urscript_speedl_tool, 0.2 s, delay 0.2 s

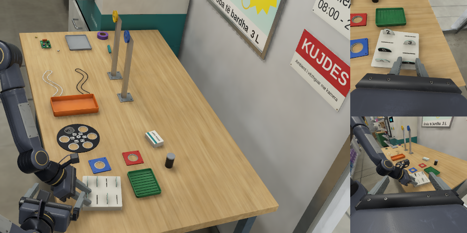R -148 864 719, 11 27 96, 99 -2 -11, 110. L -95 1074 894, 71 70 10, 15 -1 -99, 37. Camera 1109, 11 61 78, 98 -18 0

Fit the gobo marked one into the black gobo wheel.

speedl(in_tool([0.000, 0.000, 0.000, 0.00, 0.00, 0.00]), a=5) # right
rq_move(0) # right
speedl(in_tool([0.053, -0.003, -0.049, 0.00, 0.00, 0.00]), a=5) # left
rq_move(174) # left
